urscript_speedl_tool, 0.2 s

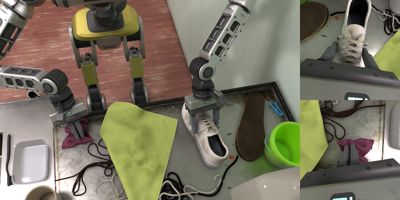R -209 835 288, 23 84 -49, -90 0 -43, 5. L 215 796 310, 18 82 -55, -95 0 -31, 69. Camera 1741, 3 89 45, 100 -4 0

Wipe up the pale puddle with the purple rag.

speedl(in_tool([0.004, 0.134, 0.008, 0.00, 0.00, 0.00]), a=5) # right
rq_move(239) # right
speedl(in_tool([0.000, 0.000, 0.000, 0.00, 0.00, 0.00]), a=5) # left
rq_move(117) # left
